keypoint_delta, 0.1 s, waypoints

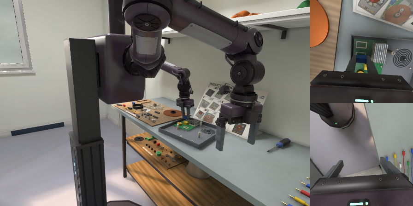R 249 254 483, 0 100 0, 94 0 34, 110. L 219 406 1137, 14 99 5, 70 -6 -71, 29. Base. Camera 466, 1 27 96, 100 -2 0

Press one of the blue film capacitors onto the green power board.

R499499500501502502501500502 L500507499482501520521498481 B501501500
